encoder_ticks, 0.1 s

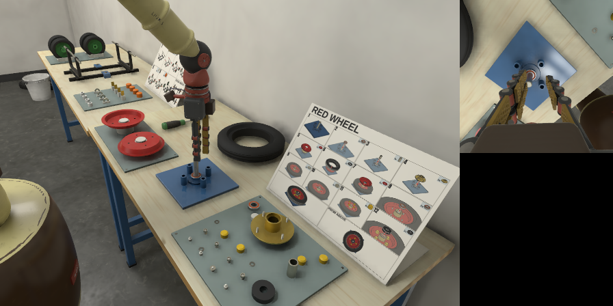R joints -25 15 28 93 -1 43 48, 539 241 124, 1 0 -100, -38 -93 0, 36. Torso joints 259. Base. Camera 461 -579 612, 18 84 -52, 98 -19 3
1760,2220,2364,3111,2042,2539,2595,36,259,0,0,2048

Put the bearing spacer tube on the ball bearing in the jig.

1818,2222,2361,3106,2040,2548,2538,36,259,0,0,2048
